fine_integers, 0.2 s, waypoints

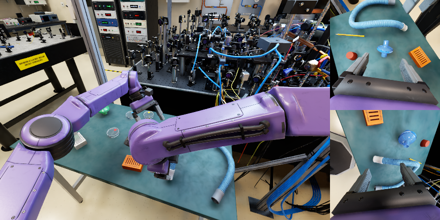R 396 0 858, 34 -20 -92, 92 -14 37, 82. L 586 67 851, -39 -47 -80, -65 75 -12, 88. Base. Camera 136 2 1281, 79 2 -62, 3 -100 0
39648,-48,85827,21085,17644,1866,8196,58639,6748,85131,8500,-24007,4380,8773,0,0,0

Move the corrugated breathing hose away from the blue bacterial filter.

37784,940,89599,20419,16788,3364,8196,58653,6751,85111,8506,-24017,4389,8773,11,0,0
